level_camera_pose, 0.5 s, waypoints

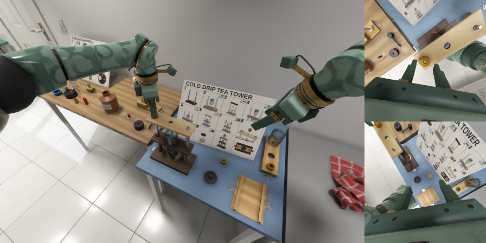R 232 307 312, -31 89 34, 73 0 69, 70. L -108 377 433, 0 100 1, 26 1 -97, 42. Base. Head -4 46. Camera 663, 0 71 70, 100 0 0
R558577328469589534573500569070 L473594358500600501526501403042 B500500500 E500500

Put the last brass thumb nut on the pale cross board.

R554613337485597518574499567061 L456581342518598511552500414042 E501500
